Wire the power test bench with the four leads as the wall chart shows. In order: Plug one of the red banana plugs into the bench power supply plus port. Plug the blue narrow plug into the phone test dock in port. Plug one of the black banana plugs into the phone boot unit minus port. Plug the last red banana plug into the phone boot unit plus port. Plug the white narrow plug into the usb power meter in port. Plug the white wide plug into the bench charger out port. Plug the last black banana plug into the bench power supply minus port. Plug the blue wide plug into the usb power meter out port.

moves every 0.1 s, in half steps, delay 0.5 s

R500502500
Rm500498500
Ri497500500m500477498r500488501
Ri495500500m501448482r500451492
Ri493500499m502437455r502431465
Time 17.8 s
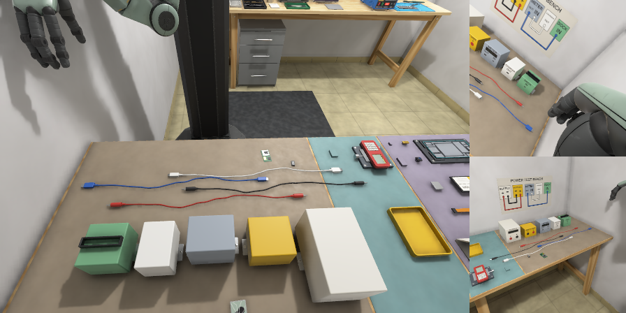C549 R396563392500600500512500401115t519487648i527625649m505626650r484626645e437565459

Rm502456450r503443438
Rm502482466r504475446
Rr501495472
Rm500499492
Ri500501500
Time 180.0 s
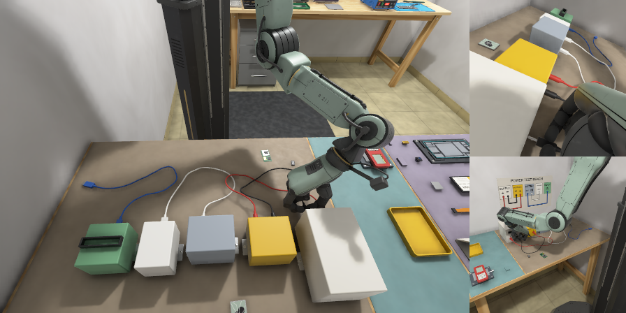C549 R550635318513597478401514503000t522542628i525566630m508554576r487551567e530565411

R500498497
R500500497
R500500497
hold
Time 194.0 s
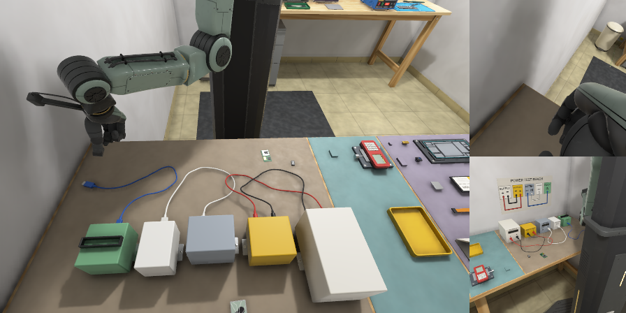C549 R407619356481593467483530594014t522533628i523580630m508553590r487548579e483571411

R479528462515506502500
R480530469515504502500
R477538483513502502500
R475548493508502500500
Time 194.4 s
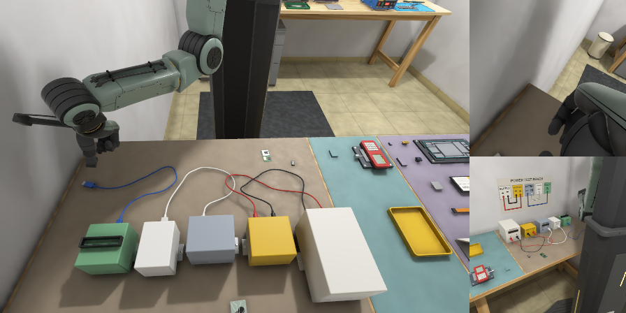C549 R403623348479595478486519597014t522533628i523580630m508553590r487548579e476568399

R479550501504502499500
R486544505
R493534507
R494522505
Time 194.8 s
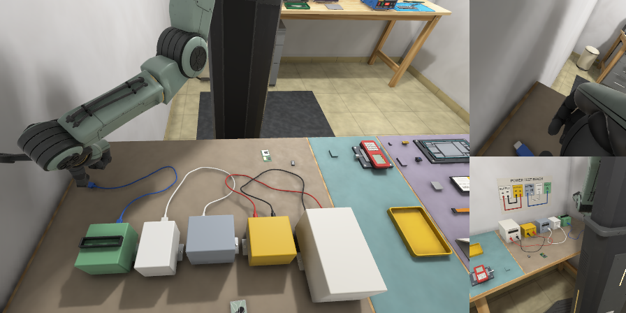C549 R399629339477597493489505599014t522533628i523580630m508553590r487548579e467560384

R495512507
hold
R500504503500500500500
Rt501499501
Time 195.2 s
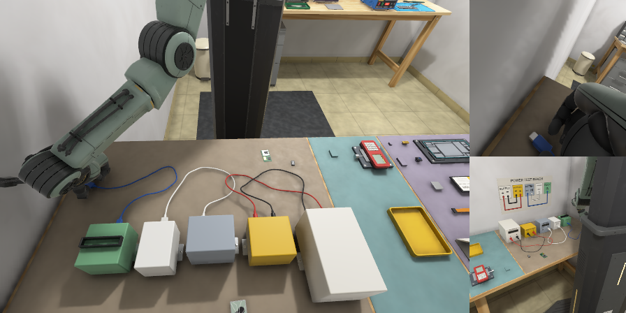C549 R395639338476597499491499600014t522533628i523580630m508553590r487548579e461555376

hold
Rt500503501i500497501
R500506503t500504501i500496501
Ri500495500
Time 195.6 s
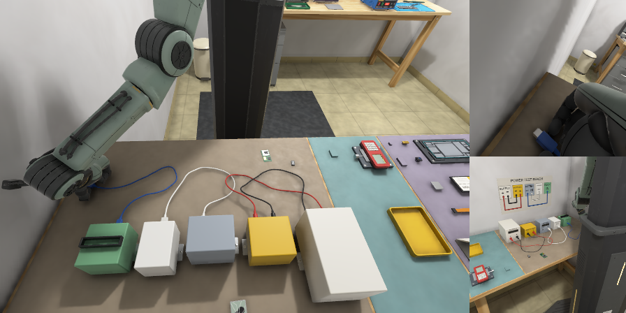C549 R395642338476597497491500600014t522533628i523580630m508553590r487548579e460554376

Rt500503500i500495500
Ri500495500
R500506506t500502500i501495500
Rt500503500i501495500
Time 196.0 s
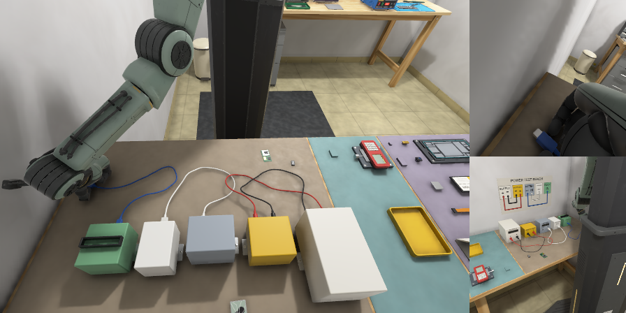C549 R395642338476597498491500600013t522534629i523579631m508553590r487548579e460554376

Rt500499500i500499500
Rt501504498i501496497m500500498r500501499
Rt501510496i501491495m500499496r500500497
Rt502514495i502488494r500500496
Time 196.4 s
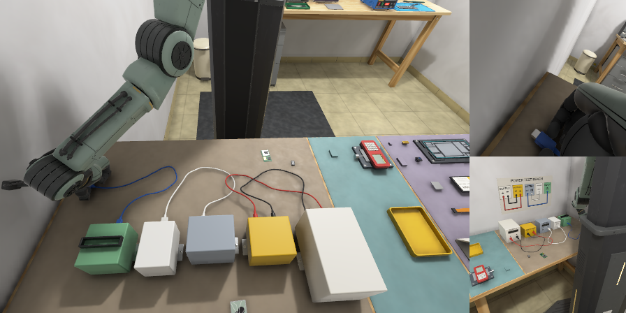C549 R395642338476597497491500600007t522537628i524573631m508553590r487548579e460554376

Rm500500496
Rt502514495i503487494m500500496r500500497
R500506503m500500496r500500497
Rt502515494m500500496r500500497
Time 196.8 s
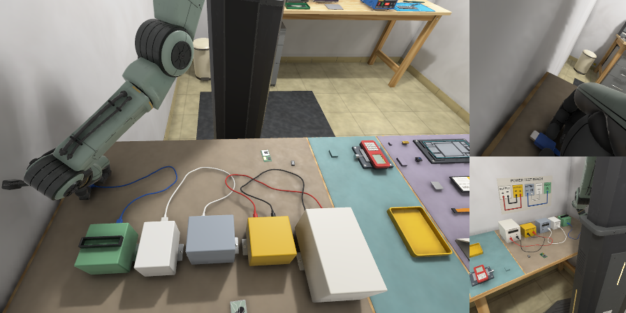C549 R395642338476597498491500600005t522537627i525570630m508553588r487549579e460554376

Rm500500496r500501497
Rt502514495i500487493m500500496r500501497
hold
Rm500501498r500501497
